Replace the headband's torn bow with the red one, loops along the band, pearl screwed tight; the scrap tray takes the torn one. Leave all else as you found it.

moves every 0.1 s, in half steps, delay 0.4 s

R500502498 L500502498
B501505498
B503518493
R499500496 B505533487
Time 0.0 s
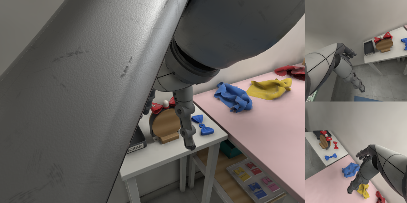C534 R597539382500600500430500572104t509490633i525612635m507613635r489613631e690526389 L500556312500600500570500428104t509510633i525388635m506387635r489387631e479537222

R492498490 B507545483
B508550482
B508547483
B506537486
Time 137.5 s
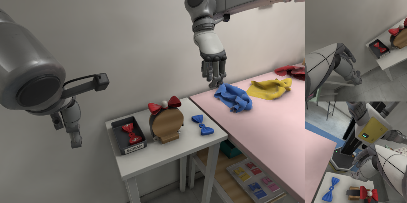C534 R540571377500600500510500400023t515531634i526570635m507571635r489543571e609507365 L451571325500600500541500409019t516474622i517425623m507453580r489457571e401518234

hold
hold
hold
hold
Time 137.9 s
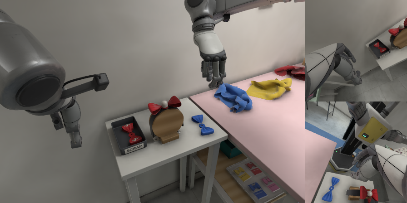C534 R540571377500600500510500400023t515531634i526570635m507571635r489543571e609507365 L451571325500600500541500409019t516474622i517425623m507453580r489457571e401518234

done
